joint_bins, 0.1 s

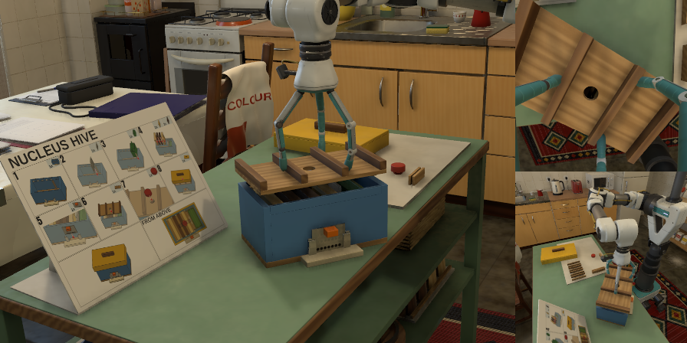R joints 107 0 -96 78 -78 86 28, 479 183 172, 0 0 -100, -66 -75 0, 122, tips 0 -72 198, 56 33 200, -57 33 199. Torso joints 279. Base. Camera -80 1396 631, 47 -82 -34, -87 -48 -5

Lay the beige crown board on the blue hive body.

128 127 126 128 127 128 131 156 128 128 128 128 128 128 128 128 128 128 128 128 128
